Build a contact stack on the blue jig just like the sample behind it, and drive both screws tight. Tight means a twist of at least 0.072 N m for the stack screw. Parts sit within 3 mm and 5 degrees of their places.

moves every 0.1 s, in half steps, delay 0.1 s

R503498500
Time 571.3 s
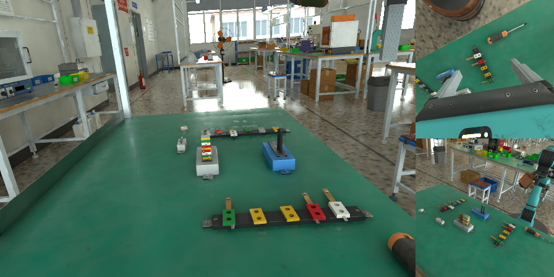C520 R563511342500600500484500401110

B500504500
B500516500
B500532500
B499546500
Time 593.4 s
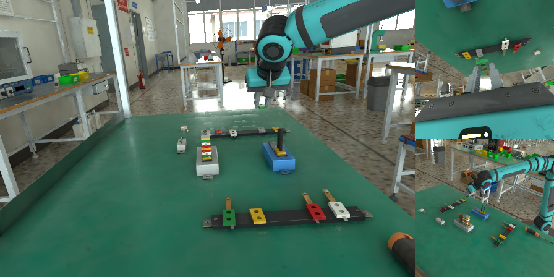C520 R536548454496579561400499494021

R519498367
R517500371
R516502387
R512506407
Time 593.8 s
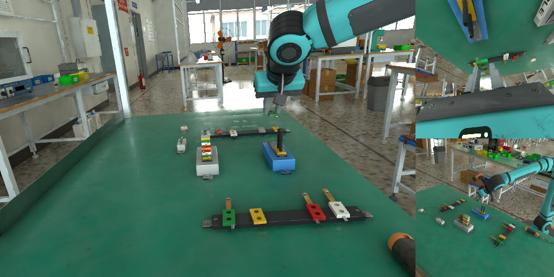C520 R539548432498579561400500497021

R508508438
R505510464
R505506484
hold
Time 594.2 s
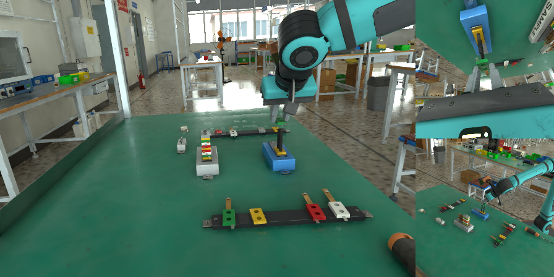C520 R541549419498579561400500497021

R502500496
hold
hold
hold
R502506499
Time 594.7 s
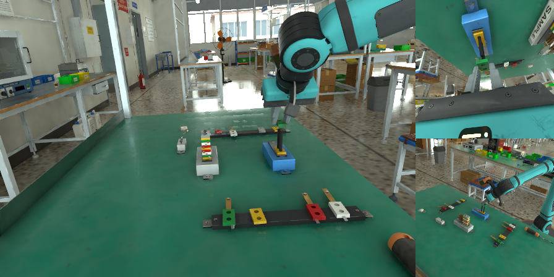C520 R541550419498580560400500497021

R502514499
R502518499
R502516499
R502512499
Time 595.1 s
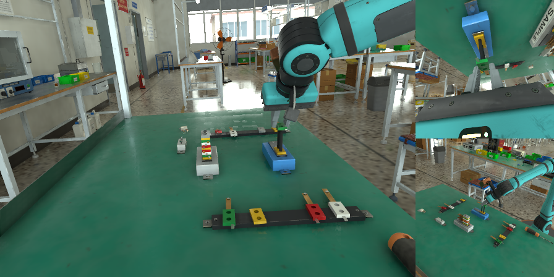C520 R541553419498580560400500497021

R502510499
R502516499
R502524499
R502536499
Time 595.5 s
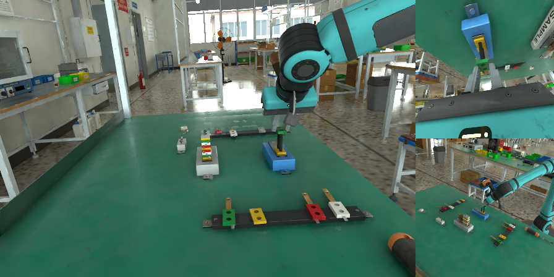C520 R541555419498580560400500497022

R502544499
R502548499
R502548499
R502536499
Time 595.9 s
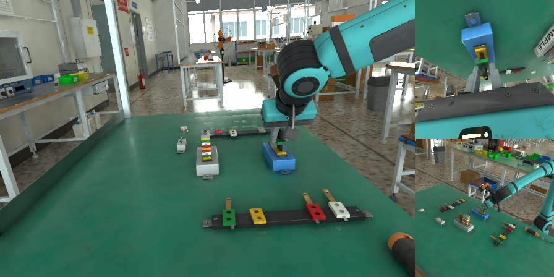C520 R541563419498580560400500497022

R500522497
R502508499
hold
R502498499
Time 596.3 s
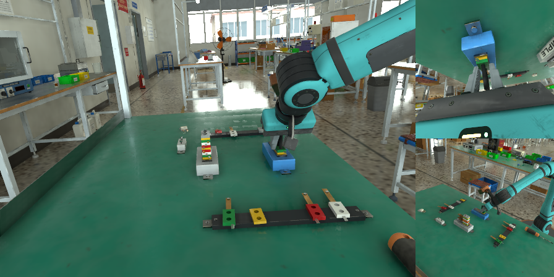C520 R541567419498580560400500497022

hold
hold
R502498499500500500511
hold
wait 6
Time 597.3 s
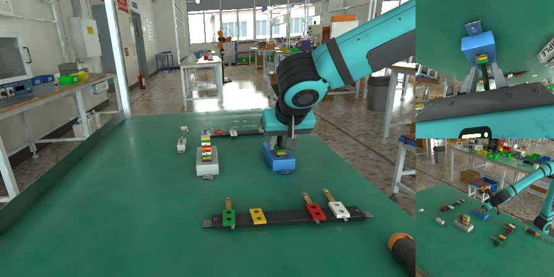C520 R541567419498580560400500497032

R502488499
R502474499
R502450493
R503424485
R509408463
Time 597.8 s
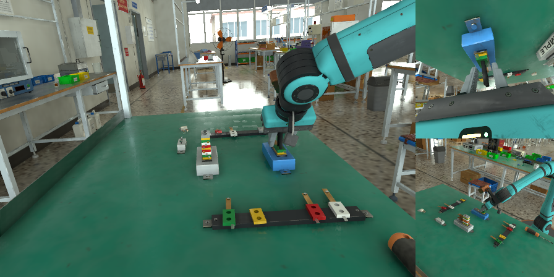C520 R541564419498580560400500497032

R518410431
R523428399498502501500
R529458377496504501500
R530482366
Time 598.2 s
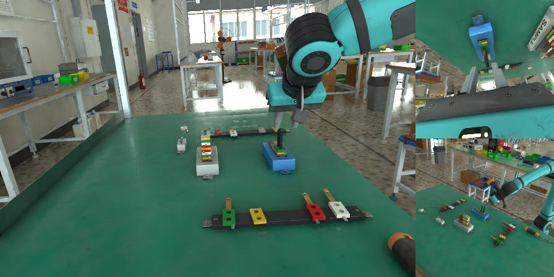C520 R543550409498580560400500497032

R531496360496504501500
R533506359494504499500
R531516360494506499500
R530534366494506499500
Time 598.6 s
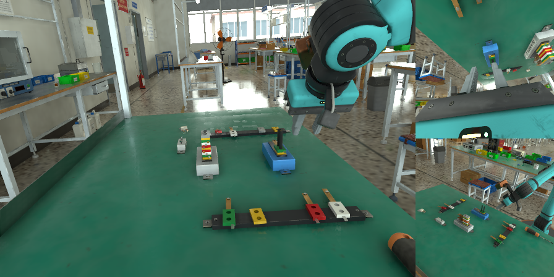C520 R548548386499581559400499499032

R528554372493506500500
R525572395
R517582427494504499500
R510576457
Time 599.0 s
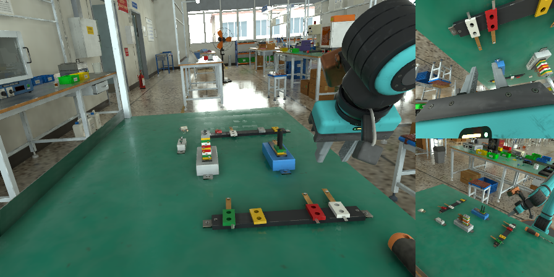C520 R553555365501582557400499502032

R505558481
R504534492
R503516498
hold
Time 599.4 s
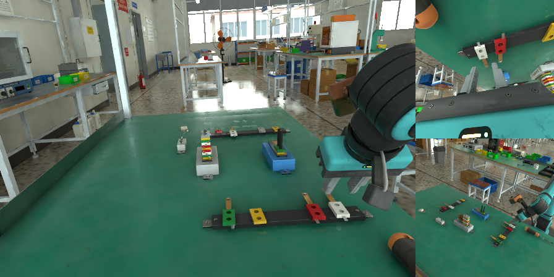C520 R554566360502583556400500504032

hold
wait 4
R501498502
hold
hold
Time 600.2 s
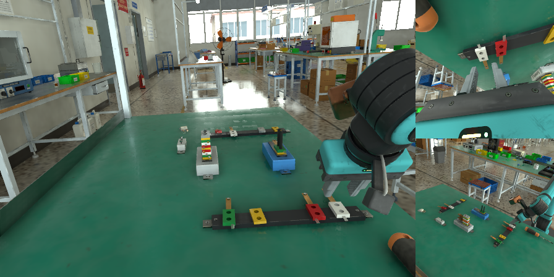C520 R554567360502583555400500504032

R503498500
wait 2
R502514499
R502528499
R502536499
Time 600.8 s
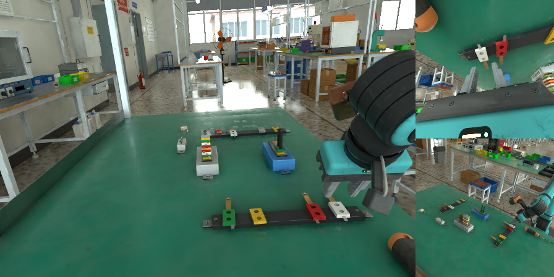C520 R554568360502583555400500504032

R503532500
R503524500
R501516502
hold
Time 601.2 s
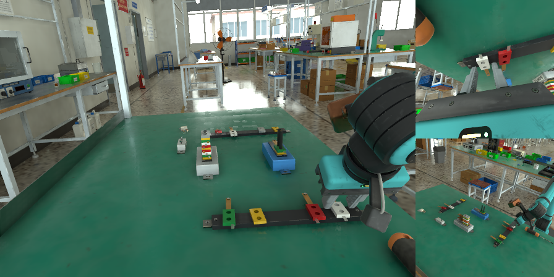C520 R554574360502583555400500504032

hold
hold
R502498499
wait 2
R502498499498498501483
hold
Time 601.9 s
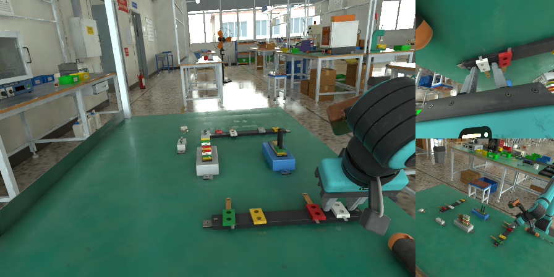C520 R554575360502583555400500504031

hold
R503498500500500500500
R503492500500500500493
R503482500500500500504
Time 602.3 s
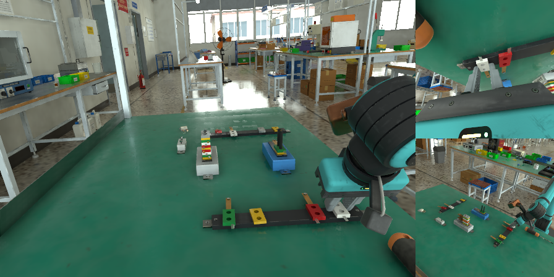C520 R554575360501584555400500503021

R502460503
R500436507
R496412521
R492396542
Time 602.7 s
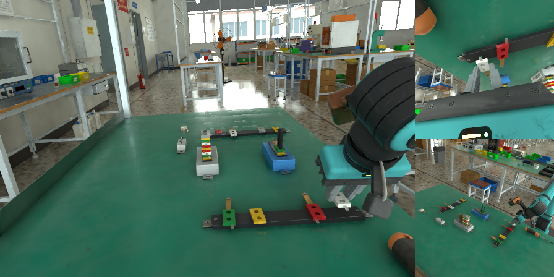C520 R554568360501584555400500503021

R485398569502498499500
R482412595502496499500
R478436615
R476458627501496502500
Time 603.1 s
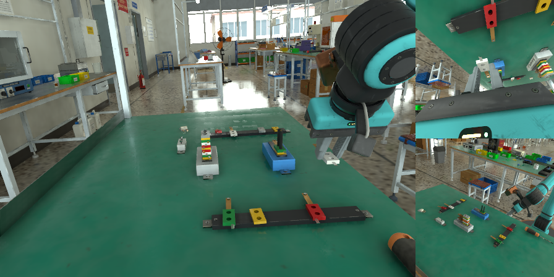C520 R551552372501584554400500501021

R474476634503496500500
R474488636503494500500
R474494636
R472500635503496500500
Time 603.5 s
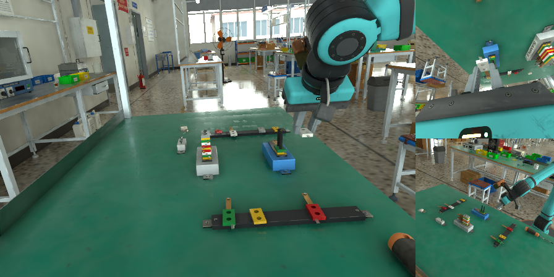C520 R546548394500584554400500499021

R474500624
R479506607501498502500
R487508578
R492510549
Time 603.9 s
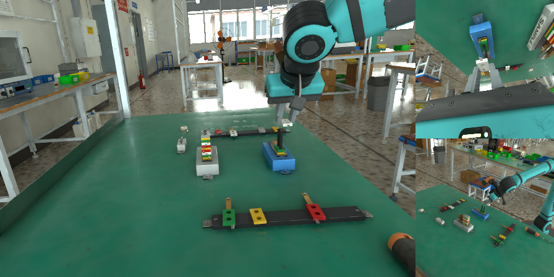C520 R542549416499584555400500497021

R495510524
hold
hold
hold
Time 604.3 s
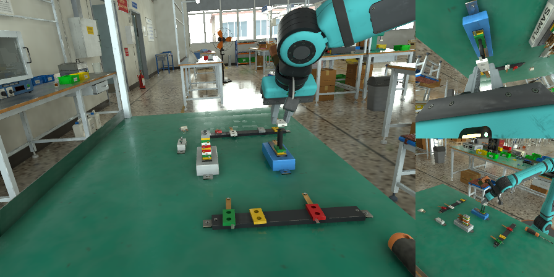C520 R541550419498584555400500497021

hold
hold
hold
R502496496
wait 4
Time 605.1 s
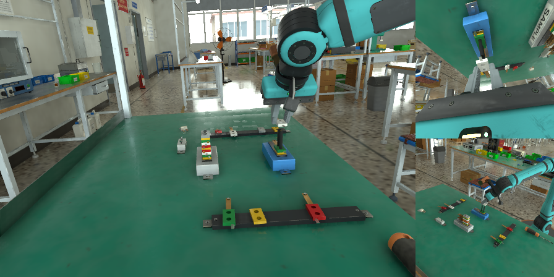C520 R541550419498584555400500497021

R500508497
R500516497
R500520497503500500500
R502514499
R502510499
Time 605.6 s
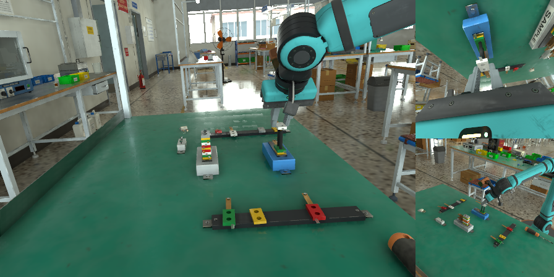C520 R541553419498583555400500497021

R502512499
R502516499
R502522499
R502530499
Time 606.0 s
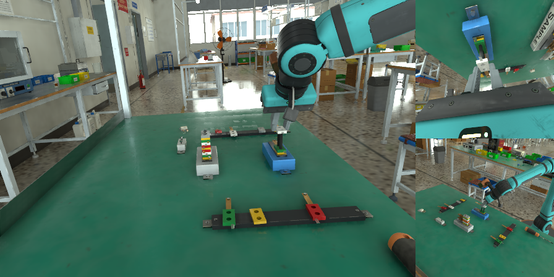C520 R541555419498583556400500497021

R502536499
R502542499
R502542499
R502532499
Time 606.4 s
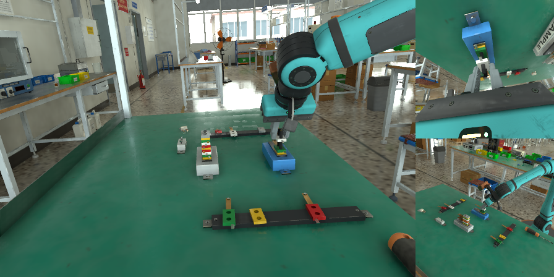C520 R541562419498583556400500497021

R502518499
hold
hold
hold
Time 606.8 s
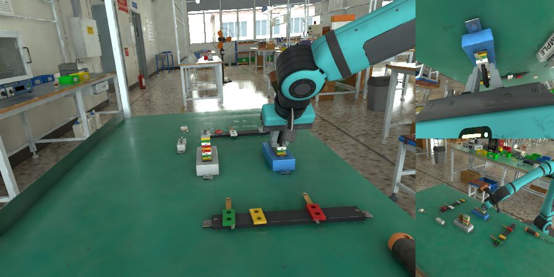C520 R541566419498583556400500497022

hold
R500500497500500500511
hold
hold
hold
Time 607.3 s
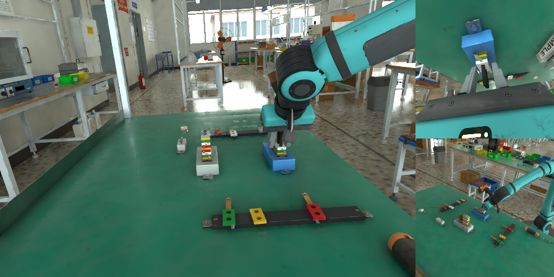C520 R541566419498583556400500497032

R503488498
R503474498
R502450493
R502426483
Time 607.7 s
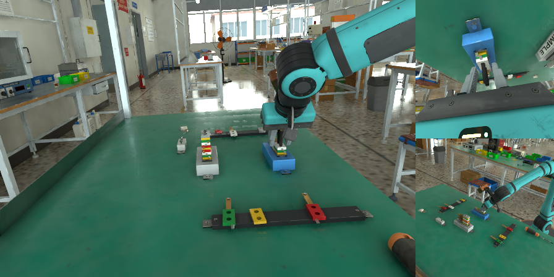C520 R541564418498583556400500497032

R504414459
R504416426
R504436394500502500500
R504462371
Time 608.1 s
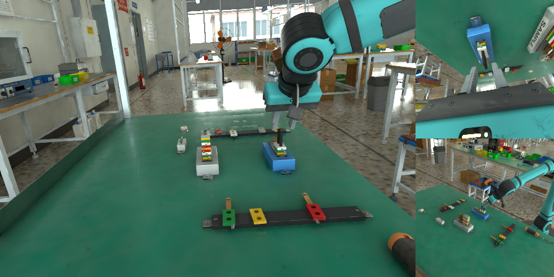C520 R541551411498583556400500497032

R505486362
R507498358498502501500
R507506358498504501500
R507514358
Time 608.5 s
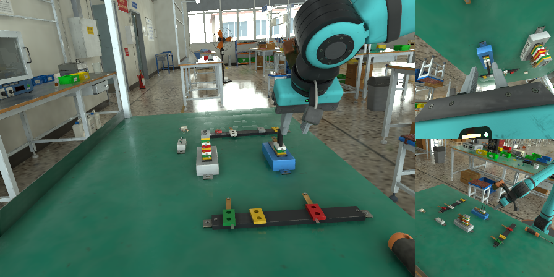C520 R542548388499583556400499498032

R505532365
R505554375499502498500
R505572398
R505582428499502498500
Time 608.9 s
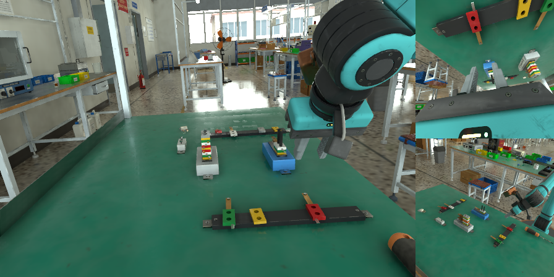C520 R543554366499583556400499500032

R503574458497502500500
R503556480
R501534492
hold
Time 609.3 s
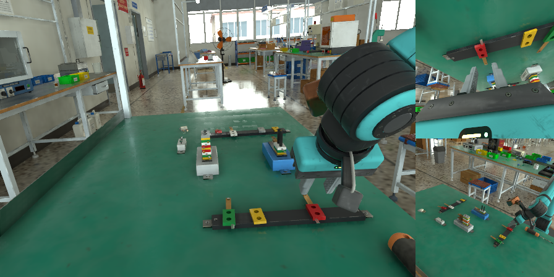C520 R543565359500583556400500501032

R503506500
hold
hold
hold
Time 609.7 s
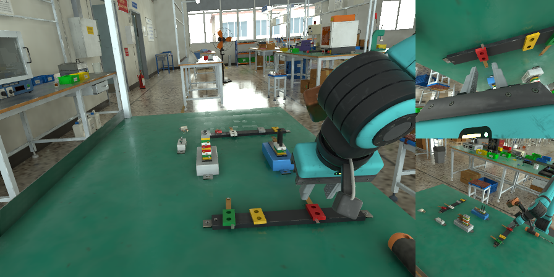C520 R543567358500583555400500501032

hold
hold
R501496502
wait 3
R501514502
R501528502
R501538502
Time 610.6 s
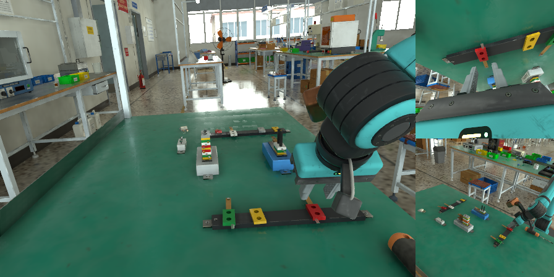C520 R543568359500583555400500501032

R503534500
R503524500
R502516499
hold
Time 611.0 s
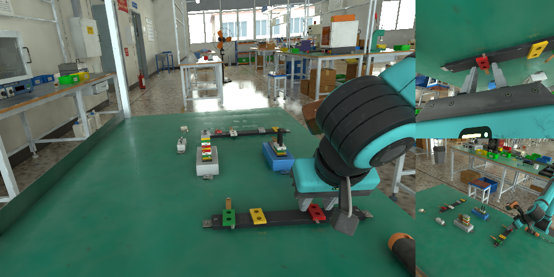C520 R543574359500583555400500501032

hold
hold
hold
R503498500500500500483
hold
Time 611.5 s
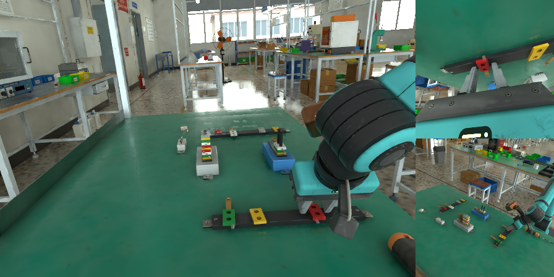C520 R543575359500583555400500501025

hold
hold
R500492500
R500482500500500500493
R501460502500500500504
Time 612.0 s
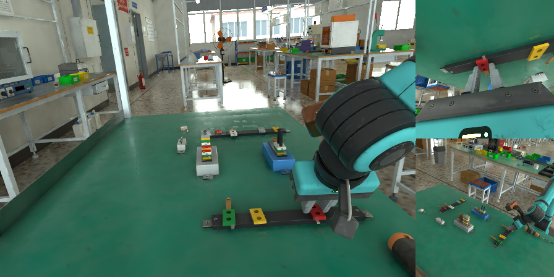C520 R543574359501583555400500501021

R502436506
R501412522
R501398544500498500500
R499398571
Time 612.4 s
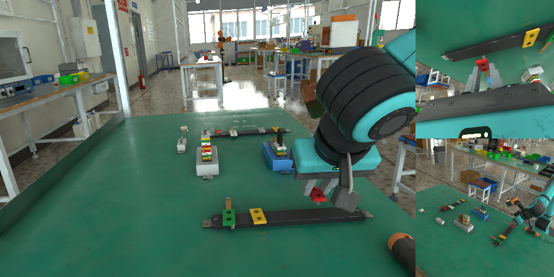C520 R543564361500583555400500501021

R500412596501498502500
R499436614501498502500
R499458627503496500500
R497476634
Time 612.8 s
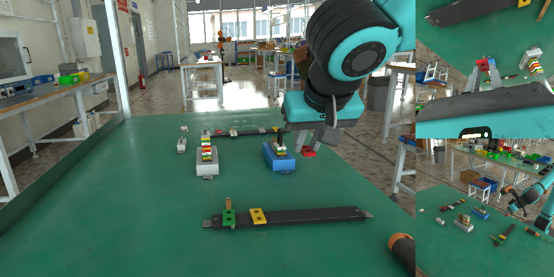C520 R542550377499584555400500500021

R496488636
R498494638501498502500
R499498637
R499500627501498502500
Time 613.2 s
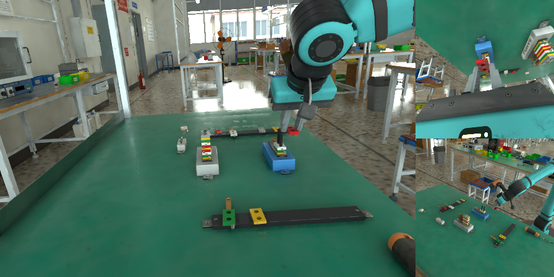C520 R541548399499584555400500498021

R499504607
R500508578
R499510548
R500510523
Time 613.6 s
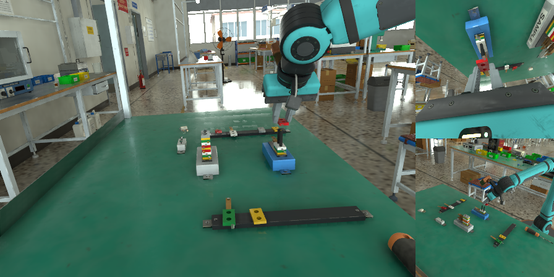C520 R541549417498584555400499497021

hold
R501502502
hold
hold
R502506499
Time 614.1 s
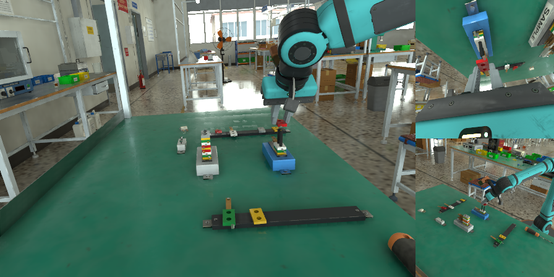C520 R541550419498583555400499497021

R500514497502500499500
R500516497
R500514497
R502512499
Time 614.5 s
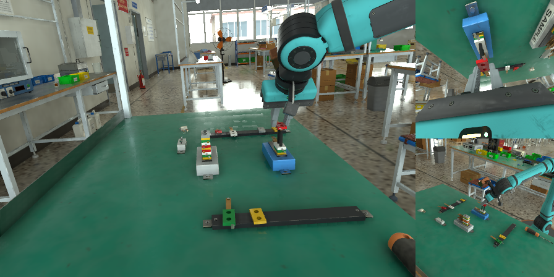C520 R541552419498583556400500497021

R502512499
R502520499
R502528499
R502542499
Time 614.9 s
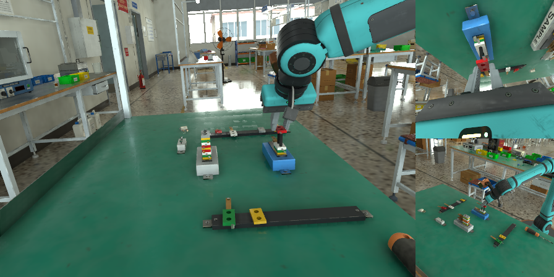C520 R541555419498583556400500497022

R502548499
R502540499
R502524499
R502508499
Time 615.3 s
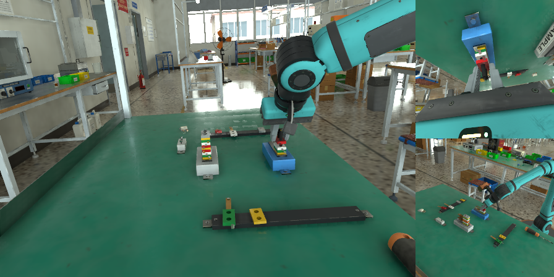C520 R541563419499583556400500497022

hold
hold
hold
R502498499500500500510
